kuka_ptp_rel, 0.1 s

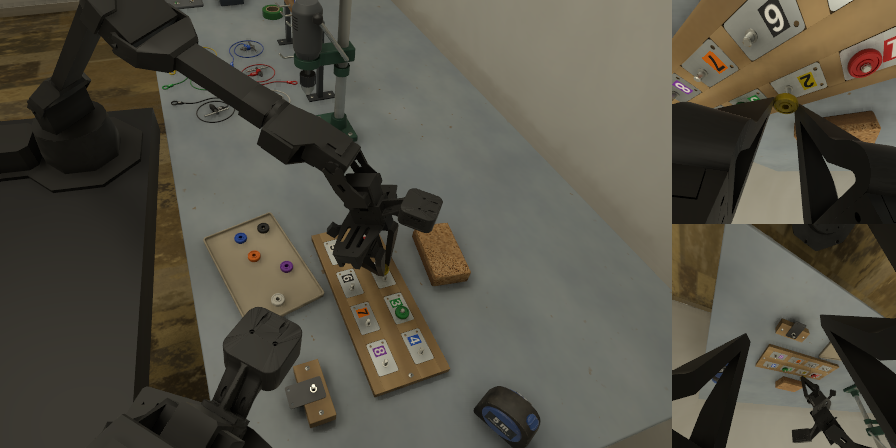R joints 50 1 109 0 55 0, 318 -162 161, 17 20 -96, -77 64 0, 66. L joints 38 43 67 -1 46 0, 544 94 51, 33 -24 -91, 61 79 1, 21. Camera 360 -272 612, 18 63 -76, 97 -22 4

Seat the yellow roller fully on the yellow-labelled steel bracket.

L: PTP_REL {A1 -0.04, A2 0.53, A3 -0.47, A4 0.04, A5 0.00, A6 -0.01}
L: GRIP(10.9)
